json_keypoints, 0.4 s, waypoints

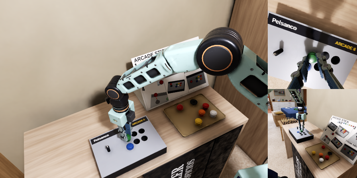R 394 475 94, 0 0 -100, 76 -65 0, 24. Base. Camera -114 461 817, 74 -6 -67, -17 -98 -10
{"arm": {"points": [393.5, 474.7, 214.3, 377.0, 488.9, 94.3, 410.0, 460.5, 94.3]}, "base": [0.0, 0.0, 0.000]}

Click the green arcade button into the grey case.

{"arm": {"points": [393.3, 475.0, 195.4, 380.2, 486.4, 75.4, 406.6, 463.7, 75.4]}}
